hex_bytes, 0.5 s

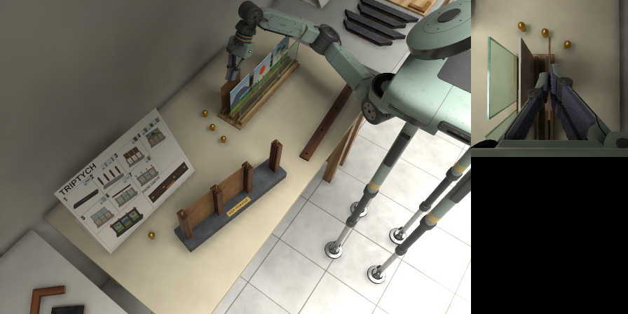R -16 1183 1099, -27 89 -36, -80 0 60, 2. Base. Camera 1360, 0 85 53, 100 0 0

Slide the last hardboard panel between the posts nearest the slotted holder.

9427F6580800800800FFF800800800
